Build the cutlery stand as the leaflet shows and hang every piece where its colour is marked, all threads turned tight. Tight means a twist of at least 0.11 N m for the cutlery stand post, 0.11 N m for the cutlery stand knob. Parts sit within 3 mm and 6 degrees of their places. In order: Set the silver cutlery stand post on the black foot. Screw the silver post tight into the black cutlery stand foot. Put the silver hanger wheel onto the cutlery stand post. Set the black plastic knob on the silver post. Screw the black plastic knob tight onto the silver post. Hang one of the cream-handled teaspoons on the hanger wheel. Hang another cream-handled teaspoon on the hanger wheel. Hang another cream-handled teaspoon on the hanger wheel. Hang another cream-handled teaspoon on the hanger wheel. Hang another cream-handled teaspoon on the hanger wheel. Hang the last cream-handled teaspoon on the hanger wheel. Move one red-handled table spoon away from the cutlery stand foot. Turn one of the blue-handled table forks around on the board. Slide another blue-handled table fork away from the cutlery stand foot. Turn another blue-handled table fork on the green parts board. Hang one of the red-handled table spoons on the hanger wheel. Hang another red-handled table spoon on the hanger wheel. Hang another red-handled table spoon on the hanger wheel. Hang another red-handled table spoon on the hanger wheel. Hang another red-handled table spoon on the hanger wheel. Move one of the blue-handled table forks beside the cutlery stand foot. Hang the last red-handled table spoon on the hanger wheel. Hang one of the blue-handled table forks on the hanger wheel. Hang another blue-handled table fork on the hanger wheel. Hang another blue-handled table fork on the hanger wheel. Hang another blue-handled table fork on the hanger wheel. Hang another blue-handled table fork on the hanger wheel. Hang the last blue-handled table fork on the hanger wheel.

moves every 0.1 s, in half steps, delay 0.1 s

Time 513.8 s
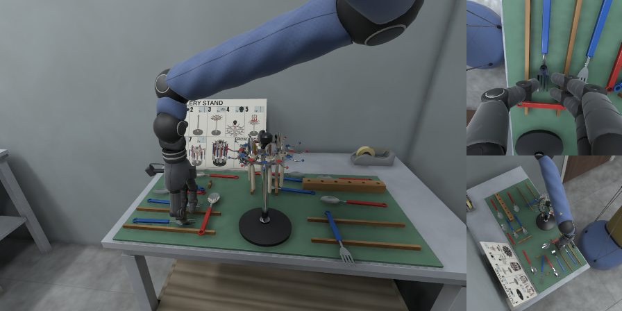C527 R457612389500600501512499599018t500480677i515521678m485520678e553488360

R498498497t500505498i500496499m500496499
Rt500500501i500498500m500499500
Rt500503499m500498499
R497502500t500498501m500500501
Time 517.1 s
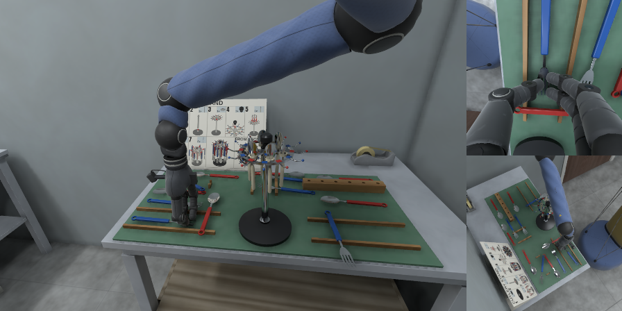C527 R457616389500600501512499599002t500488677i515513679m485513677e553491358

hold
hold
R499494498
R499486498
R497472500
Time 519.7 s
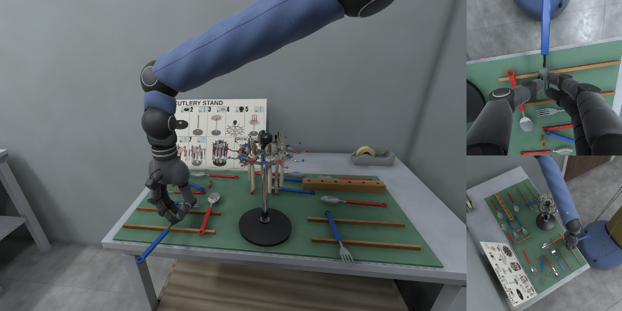C527 R453606382500600500404500528002t500488677i515513678m485513677e550477366

R490496487500424500500e491478512
R489496486498426501500e491478512
R489494486497426500500e490480513
R489494486499426498500e491482512
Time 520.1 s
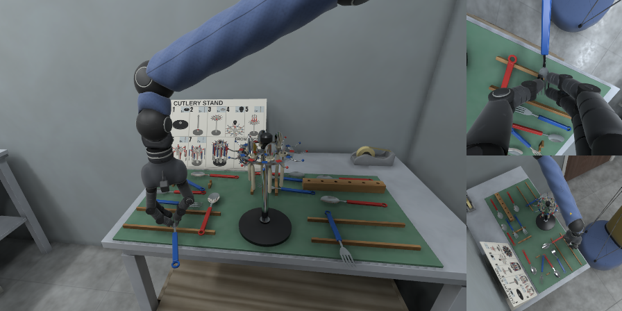C527 R451606380500600500404500471002t500488677i515513678m485513677e547472370

R489496486500426500500e488482511
R490496487500424500500
R490496487500424500500
R489494486500426500500
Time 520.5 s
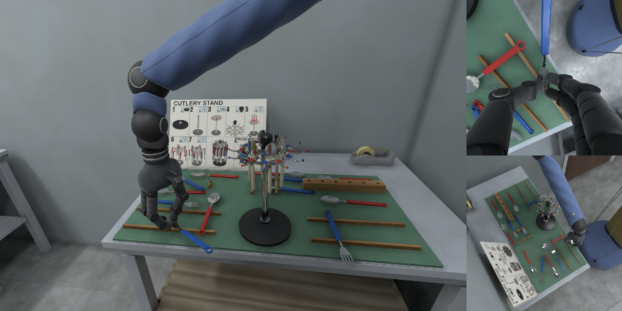C527 R449606377500600500435500424002t500488677i515513678m485513677e544468373

R489496486499426498500e484476515
R490496487499424498500e479476515
R489496486500424500500e484478512
R489494486500426500500e486480511
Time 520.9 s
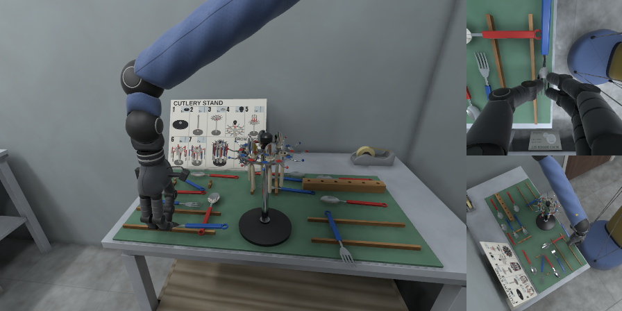C527 R447605374500600500486500401002t500488677i515513678m485513677e539463376

R490494487500426500500e484476512
R492496486500426500500
R489496486500424500500
R489496486499424498500e495500504
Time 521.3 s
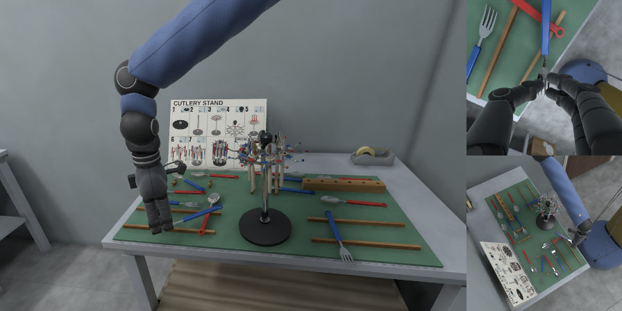C527 R445605371500600500542500409002t500488677i515513678m485513677e535459379

R489496486499424498500e505516496
R489496486500426500500e498502501
R490500487500430500500
R492504489500438500500
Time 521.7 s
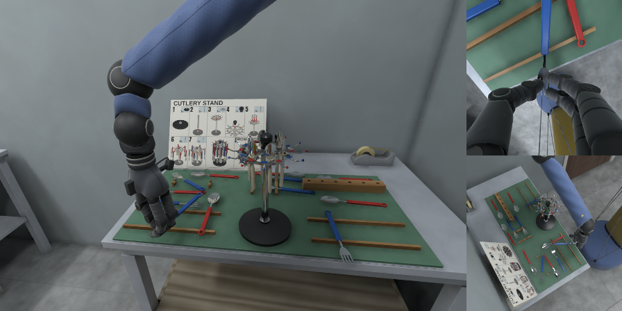C527 R444604368500600500585500447002t500488677i515513678m485513677e533459380

R491514492500452500500e502520496
R495522494500468500500e516546485
R498522494500484500500e515540486
R499516496
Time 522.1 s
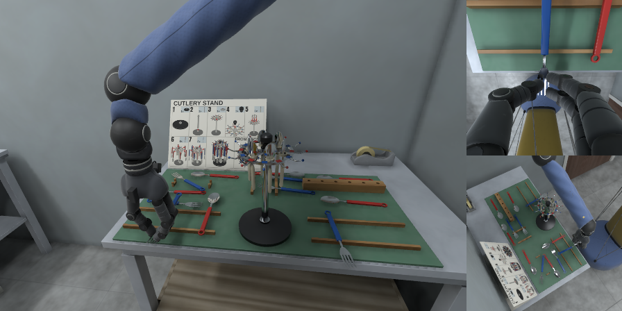C527 R442608367500600500598500481002t500488677i515513678m485513677e532462379

R497508500
hold
hold
hold
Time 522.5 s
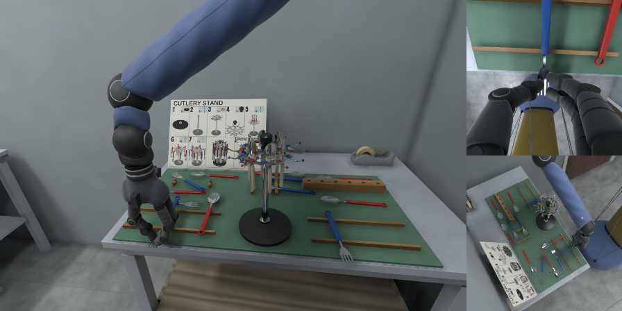C527 R442610367500600500599500484002t500488677i515513678m485513677e532465379

hold
R499502498
R499506498
R498508497500498500500
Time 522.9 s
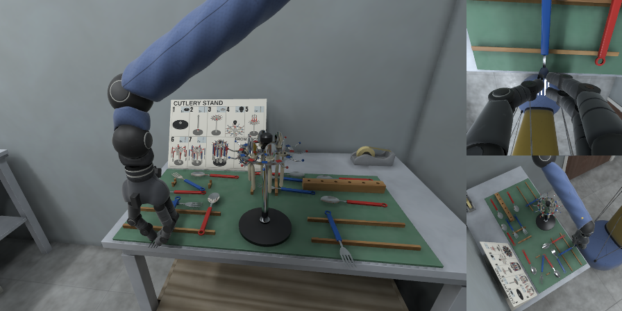C527 R442611367500600500599500483002t500488677i515513678m485513677e532465379

R498508497
R496508498
R497508500
R499508498
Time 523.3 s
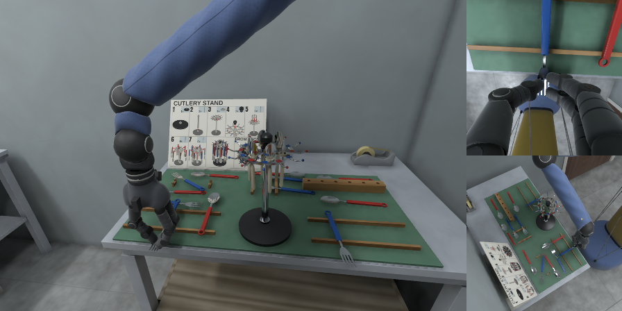C527 R442613367500600500599500484002t500488677i515513678m485513677e532467379

R499508498
Rt500506497i500494498m500497499
Rt500498499i500500499m500501500
Rt500493500i500504500m500504501
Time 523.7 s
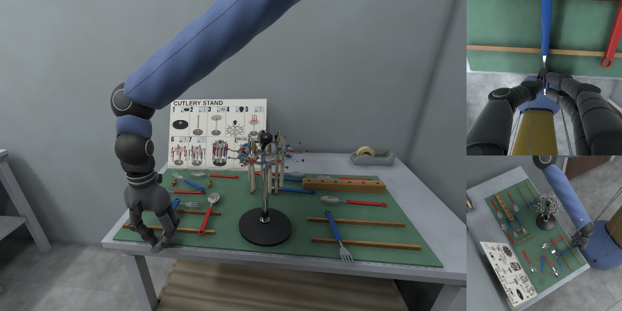C527 R442615367500600500599500484002t500488676i515513678m485513677e532468378

Rt500492500i500505500m500505501
Rt500493501
hold
Rt500499500
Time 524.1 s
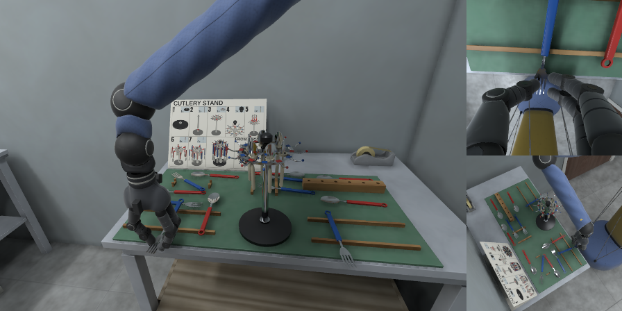C527 R442615367500600500599500484014t500481676i515517678m485517678e532468378

Rt500501500
Rt500501500
hold
hold
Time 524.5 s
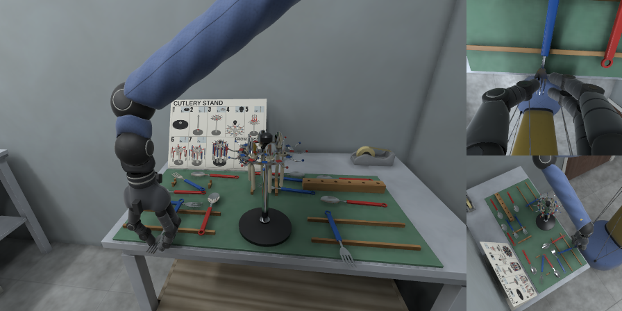C527 R442615367500600500599500484014t500481676i515517678m485518678e532468378

R499490498
R499480498
R497468500
R496464498
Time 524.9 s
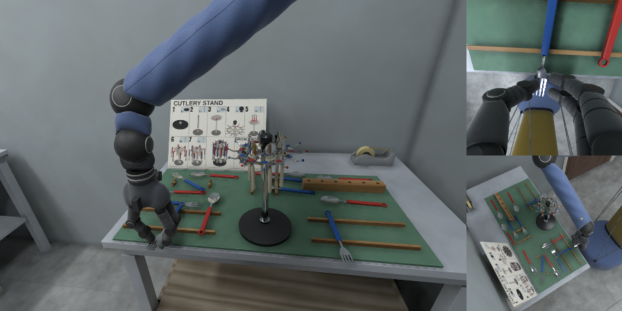C527 R442612367500600500599500484014t500481676i515518678m485518678e532467378

R498466497
R499476498
R497486500
R497494500
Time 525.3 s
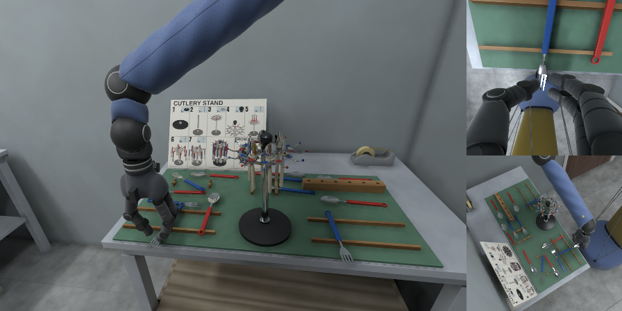C527 R442606367500600500599500484014t500481677i515518678m485518678e533463379

hold
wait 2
Rt500490504i500511503m500510503
Rt500470507i500534506m500532506
Rt500447505i500554504m500557504
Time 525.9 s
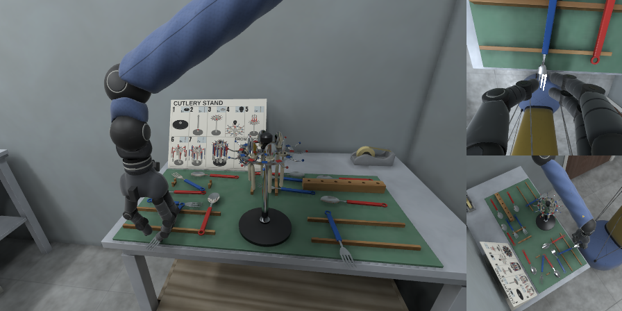C527 R442606367500600500599500484024t500476679i515523680m485523680e533462379

Rt500442498i500554499m500558498
Rt500456493i500539494m500542493
Ri500524494m500522494
Rt500490496
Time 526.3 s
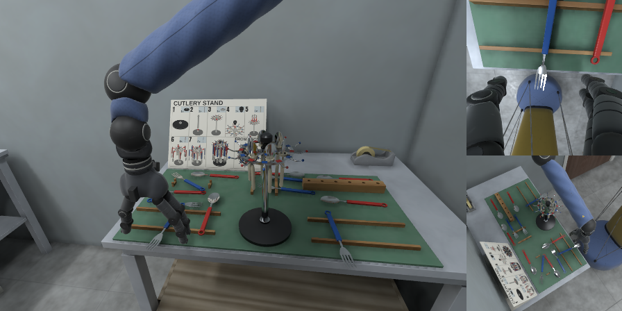C527 R442606367500600500599500484147t500414679i515582681m485584680e533462379

hold
R498498501500502500500t500503499i500497499m500496499
R500496513500510500500t500512500i500489500m500488500
R501496529500522500500t500512500i500489500m500489500
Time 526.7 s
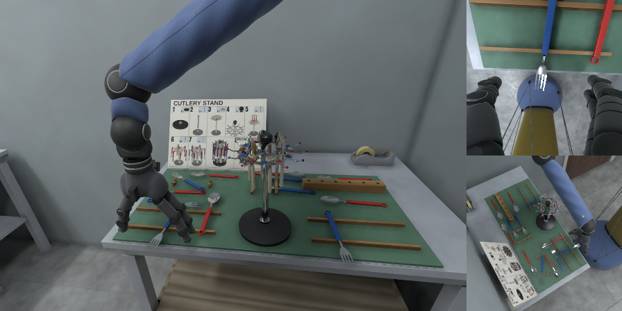C527 R442606367500600500599500483152t500411677i515587678m485587678e533462379

R504494552502540499500t500511500i500489500m500489500
R508494574502556499500t500507500i500489500m500489500e509498496
R508492591500566500500t500506500i500489500m500489500
R509490603500572500500t500505500i500489500m500489500
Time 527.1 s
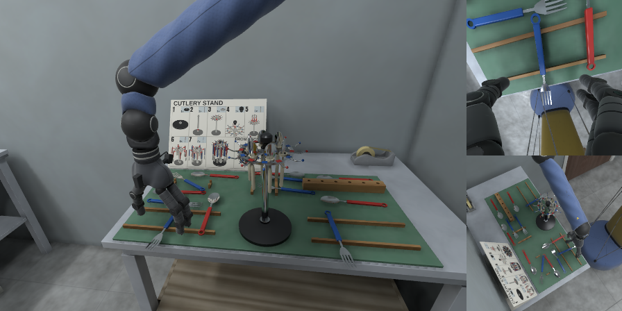C527 R444605380500600500587500451125t500425677i515572678m485572678e535462378

R509490606500576500500t500506500i500489500m500489500
R509490606502578499500t500507500i500489500m500489500
R509492603502576499500t500508500i500489500m500489500
R509492603502574499500t500509500i500489500m500489500e490510503
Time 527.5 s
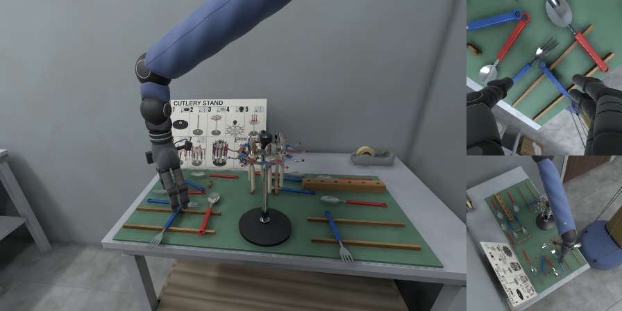C527 R446603404500600499546499411104t500432677i515559678m485559678e536464377

R507492594502568499500t500509499i500489498m500489498
R505490584502560499500t500509499i500488493m500488493
R504494559502544499500t500509500i500488488m500488488
R503494538503528498500t500509500i500487484m500487484
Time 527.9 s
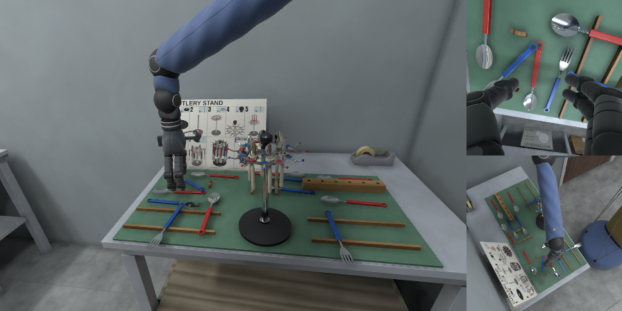C527 R448602424500600499499499400078t500443676i515544674m485543674e533467378

R500496517503514498500t500511494i500489488m500489488
R498496504503504500500t500512490i500490494m500490494
Rt500512485i500491498m500491498
Rt500513488i500488500m500488500
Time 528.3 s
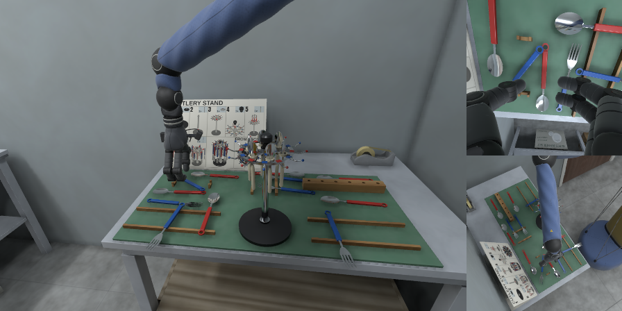C527 R449602428500600500489500401049t500458669i515530660m485529660e532468378

Rt500510492i500489500m500489500
Rt500507497i500495500m500495500
Rt500505499i500496500m500496500
Rt500505500
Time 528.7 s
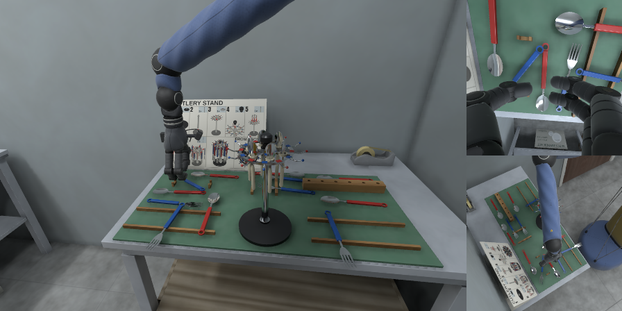C527 R449602428500600500489500401027t500470659i515519660m485519660e532468378

Rt500508500
R499498498
R499504498t500506500
R499510498t500501500
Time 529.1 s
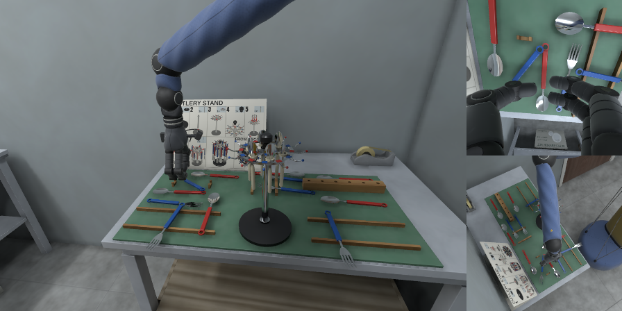C527 R449602428500600500489500401017t500477659i515517660m485517660e532468378

R497520500t500501499i500498499m500498499
R497528500t500503500i500500499m500500499
R498534497t500503499i500498499m500499499
R498534497t500504498i500497499m500498499
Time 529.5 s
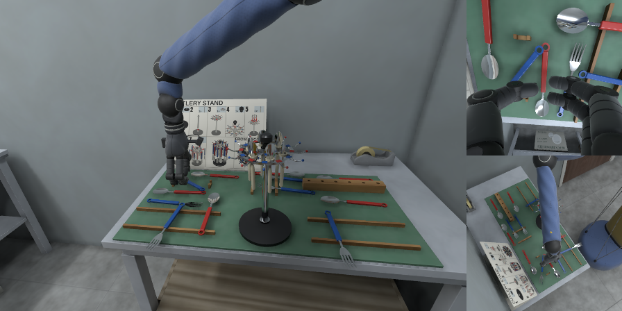C527 R449608428500600500489500401014t500480659i515516660m485516660e531471378

R498534497t500501500i500501501m500501501
R499532498
R500524500i500502501
R499514498
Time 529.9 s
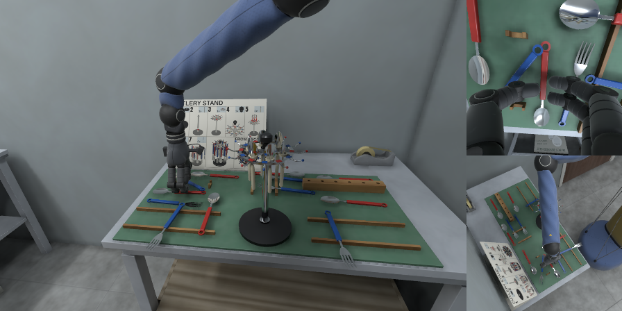C527 R449615427500600500489500401012t500482658i515517660m485517660e529476378

R499506498
hold
hold
hold
hold
